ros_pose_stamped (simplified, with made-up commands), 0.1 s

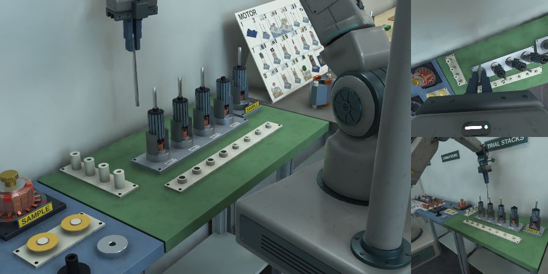R 662 89 1062, 11 -1 -99, -5 -100 0, 8. Camera -407 765 1407, 69 -58 -43, -65 -76 -1
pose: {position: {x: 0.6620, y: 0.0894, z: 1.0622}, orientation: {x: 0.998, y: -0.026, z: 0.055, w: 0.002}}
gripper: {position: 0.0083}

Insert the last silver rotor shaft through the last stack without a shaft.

pose: {position: {x: 0.6578, y: 0.0322, z: 1.0733}, orientation: {x: 0.998, y: -0.026, z: 0.054, w: 0.003}}
gripper: {position: 0.0003}
